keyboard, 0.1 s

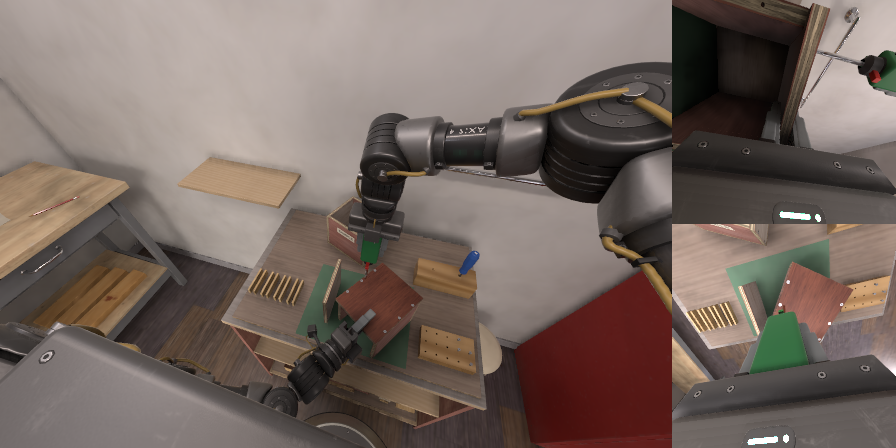R 86 478 371, -1 100 1, 96 1 -29, 42. L 90 644 272, 73 0 68, 0 -100 0, 11. Base. Camera 804, 0 73 69, 100 0 0

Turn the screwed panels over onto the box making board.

R> d19 r8 s8 x10 L> x11
